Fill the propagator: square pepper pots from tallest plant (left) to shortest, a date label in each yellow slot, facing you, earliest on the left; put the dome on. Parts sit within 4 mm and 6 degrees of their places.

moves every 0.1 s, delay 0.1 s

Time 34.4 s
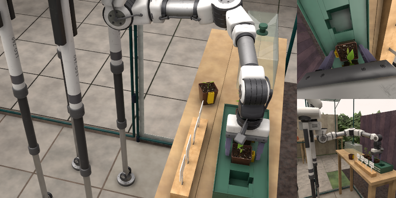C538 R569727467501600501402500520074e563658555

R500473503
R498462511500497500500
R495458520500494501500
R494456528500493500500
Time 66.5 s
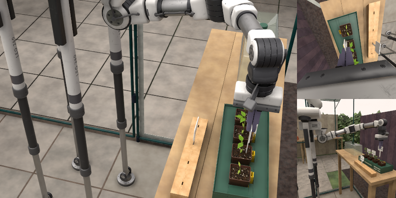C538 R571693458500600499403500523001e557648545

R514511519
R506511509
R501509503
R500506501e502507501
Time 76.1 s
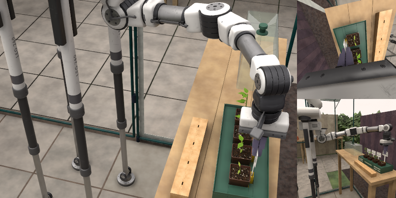C538 R572703445500600500402500521001e551654532

R500517500
R500515500
R500511500
R500507500500500500513
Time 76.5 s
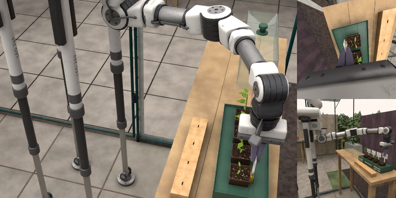C538 R572709445500600500402500522001e552657533

hold
hold
hold
hold
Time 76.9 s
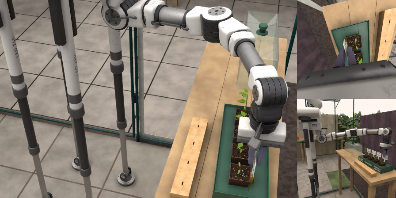C538 R572711445500600500402500522014e552658533

hold
R500489500
R501478503
R503476513
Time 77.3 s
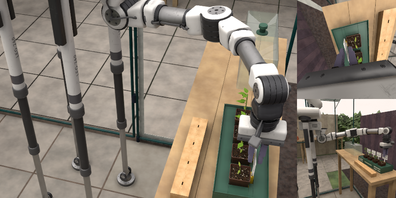C538 R572707445500600500402500522014e552656533

R506481525
R510485538
R512485547
R512487552
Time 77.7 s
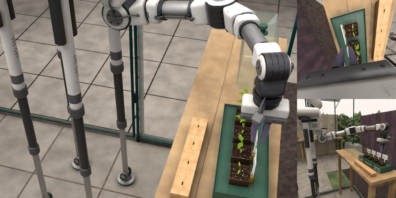C538 R575700457500600500402500521014e557652543

R512490553e516496553
R512493553e513499552
R513496554
R513497554
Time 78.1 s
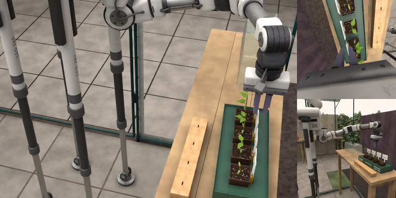C538 R579696480500600499402500522014e564650566

R512496554
R512496554
R512497554500500500540
R513497553500500500540
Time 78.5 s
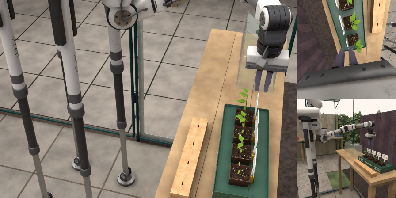C538 R585694507500600499402500522014e564649594

R513497553501500500540
R512496554501500500538
R512497554
R512497554
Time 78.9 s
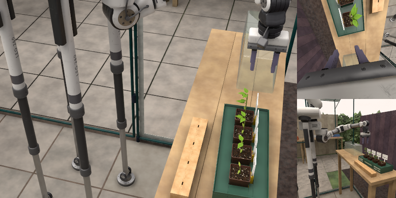C538 R589693527501600499402501522058e561649609

R512497553
R512497553e480496537
R512497553e477490534
R512497554e477493532
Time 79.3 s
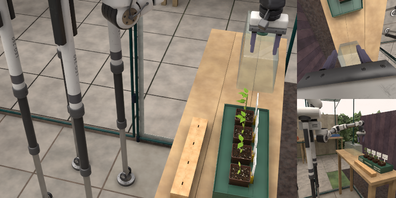C538 R595692550500600499402501522060e553650626

R513498554
R513500554
R512501554501500501500
R512501553
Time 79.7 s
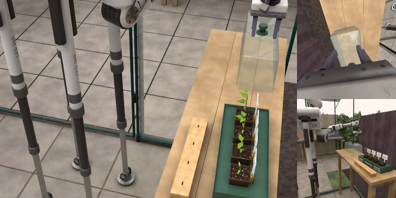C538 R600691573500600499402500522060e543649640

R512502552
R511503547e483501516
R509503539e483490511
R506502527e487489507
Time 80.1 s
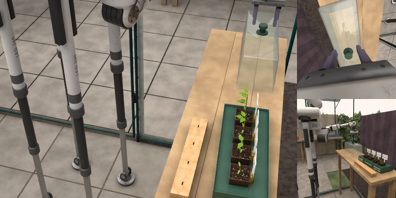C538 R604692594500600500402500522060e535651648

R504501517
R503501510
R502501506
R501500503
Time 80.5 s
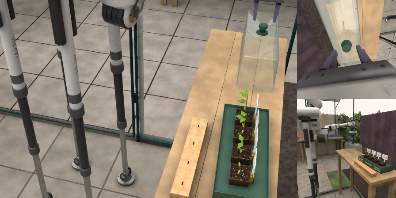C538 R606693602500600500402500522060e532648650

R500500502
hold
hold
hold
R501510501
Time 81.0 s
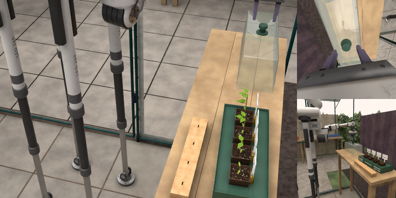C538 R606693602500600500402500522060e531648651

R501520502500501500500
R501524501
R500521500500501500463
R500515500
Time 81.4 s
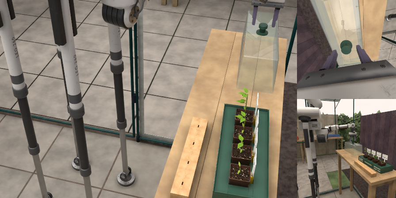C538 R606699603500600500403500522060e532652652

R500509500
R500504500
hold
hold
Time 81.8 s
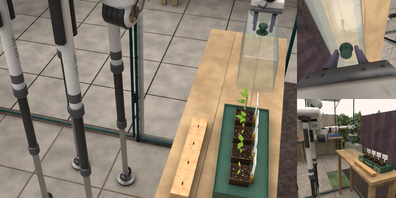C538 R606704603500600500403500523042e532654652

hold
hold
hold
R499488497
R497474494
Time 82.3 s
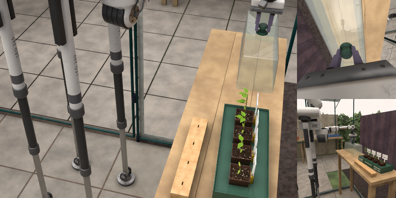C538 R606704603500600500403500523031e532654652

R494460487
R492452480
R490451474
R489453470
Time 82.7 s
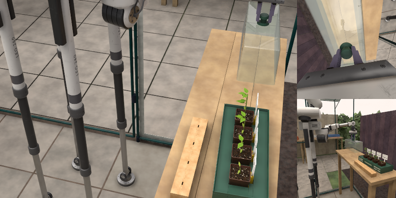C538 R604689597500600500403500523031e532646649

R489457466
R488461462
R487466458
R486471455500499500500
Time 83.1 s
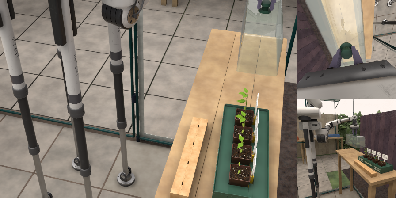C538 R600671583500600500403500523031e535636641

R486477452
R486482450
R486487448
R486491447
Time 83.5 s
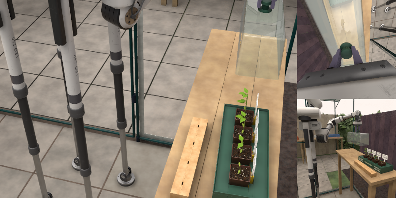C538 R594660563499600500402499522031e541628630

R486493446e520500466
R486494446e520503465
R486496446
R485495446
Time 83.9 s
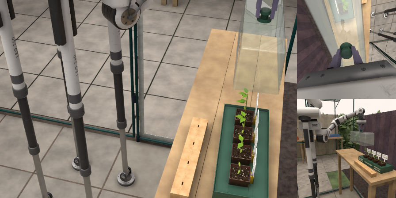C538 R587657536499600501402499522031e550626611

R485495446
R486495447e513505456
R486496447e512508454
R486497446499500500500
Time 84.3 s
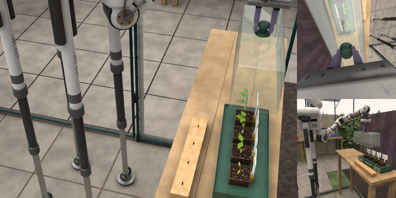C538 R582655516500600501402499522031e554625596

R486499447
R486504448
R487516451
R489527456
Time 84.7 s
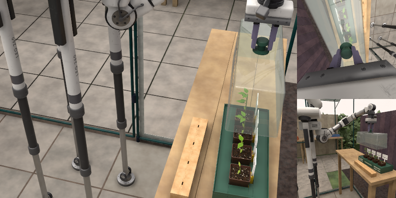C538 R576656493499600500402499521031e555626575

R492539466
R495546477
R498546488
R499540494
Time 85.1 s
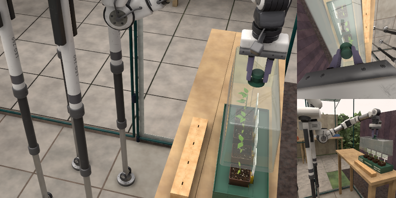C538 R573671478500600500402500522031e557633564

R500529498
R500518500
R500510500
R500506500
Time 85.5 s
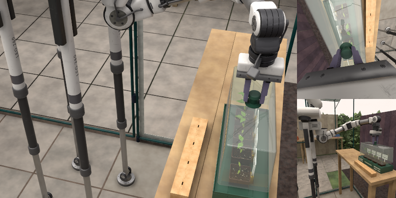C538 R572685476500600500402500522031e560639564

R500502500
R500500500
hold
hold
R500503501
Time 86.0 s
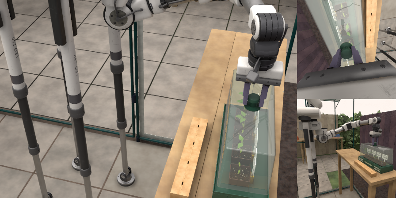C538 R572687476499600500402499522031e560640564

R500507502
R500509502
R500509501
R500508500
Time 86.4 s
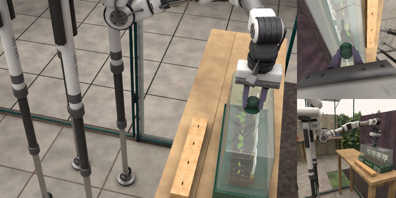C538 R572690476500600500402500522031e561641565

R500506500
R500503500
hold
hold
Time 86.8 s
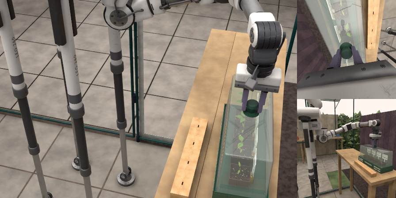C538 R572693476499600500402499522031e562642565

R500500500500500500519
hold
hold
hold
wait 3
